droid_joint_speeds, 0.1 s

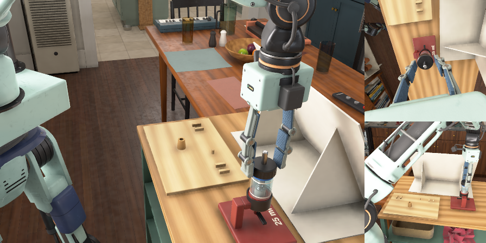R joints 6 48 31 71 -25 68 -117, 624 123 166, -1 0 -100, 60 80 0, 56. Torso joints 430. Base. Camera 770 -431 566, -43 75 -50, 87 50 1

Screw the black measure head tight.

[0.00, 0.00, 0.00, 0.00, 0.00, 0.00, 0.00, 0.68, 0.000, 0.000, 0.000, 0.00]
